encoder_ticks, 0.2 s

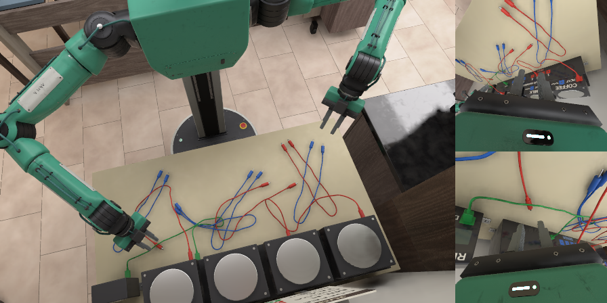R joints 64 61 -86 99 76 -43 -3, 622 -302 81, 36 34 -87, -68 73 1, 26. L joints 82 94 -88 134 91 -56 -7, 431 353 259, 34 -36 -87, 72 69 -1, 26. Torso joints 757. Base. Camera 801 -32 1098, -40 5 -91, 23 97 -4
2774,2738,1068,3177,2910,1553,2012,26,2984,3120,1051,3574,3079,1413,1966,26,757,0,0,2048

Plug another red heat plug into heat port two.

2770,2733,1067,3170,2914,1557,2000,26,2984,3120,1051,3574,3079,1413,1965,26,757,0,0,2048
